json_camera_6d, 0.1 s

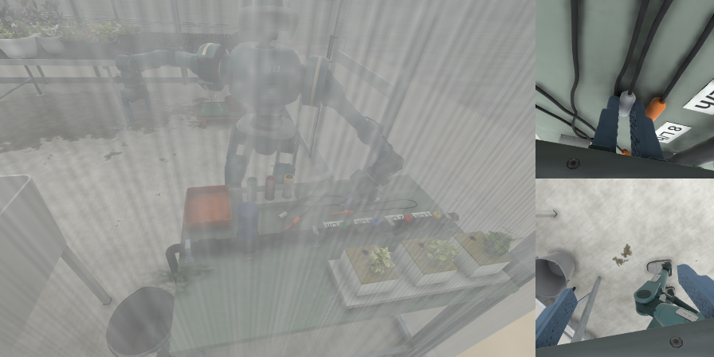R -565 -289 1111, -6 77 63, 24 -61 76, 110. L 282 89 901, -54 70 46, 20 64 -74, 13. Base. Camera 644, 6 -77 -63
{"right": {"position": [-0.565, -0.289, 1.111], "rotation": [-0.969, -0.195, 0.150, 0.239, -0.607, 0.758], "gripper": 0.110}, "left": {"position": [0.282, 0.089, 0.901], "rotation": [0.816, 0.314, 0.486, 0.195, 0.641, -0.743], "gripper": 0.013}, "base": [0.000, 0.000, 0.000]}

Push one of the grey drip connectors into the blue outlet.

{"right": {"position": [-0.565, -0.289, 1.111], "rotation": [-0.969, -0.195, 0.150, 0.239, -0.607, 0.758], "gripper": 0.110}, "left": {"position": [0.284, 0.070, 0.888], "rotation": [0.840, 0.308, 0.446, 0.162, 0.643, -0.749], "gripper": 0.000}, "base": [0.000, 0.000, 0.000]}
